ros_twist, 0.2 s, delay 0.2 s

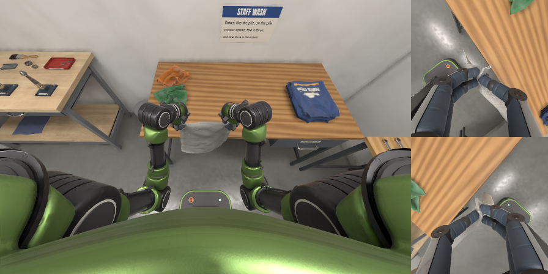R 450 -99 1111, 24 0 -97, -68 -72 -16, 1, tips 0 -9 143, 12 7 144, -12 10 145. L 452 113 1111, 24 0 -97, 74 -65 19, 0, tips 0 7 141, 12 -8 145, -12 -9 145. Base. Head 0 63. Camera 97 6 1663, 45 0 -89, 0 -100 0

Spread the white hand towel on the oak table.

right_twist: {linear: {x: 0.003, y: 0.001, z: -0.001}, angular: {x: 0.00, y: 0.00, z: 0.00}}
right_gripper: {position: 0.000}
right_thumb: {thumb_x: 0.000, thumb_y: 0.000, thumb_z: 0.000}
right_index: {index_x: 0.000, index_y: 0.000, index_z: 0.000}
right_middle: {middle_x: 0.000, middle_y: 0.000, middle_z: 0.000}
left_twist: {linear: {x: 0.003, y: 0.001, z: -0.001}, angular: {x: 0.00, y: 0.00, z: 0.00}}
left_gripper: {position: 0.000}
left_thumb: {thumb_x: 0.000, thumb_y: 0.000, thumb_z: 0.000}
left_index: {index_x: 0.000, index_y: 0.000, index_z: 0.000}
left_middle: {middle_x: 0.000, middle_y: 0.000, middle_z: 0.000}
cmd_vel: {linear: {x: -0.002, y: -0.241}, angular: {z: 0.00}}
head: {pan: 0.00, tilt: 0.00}
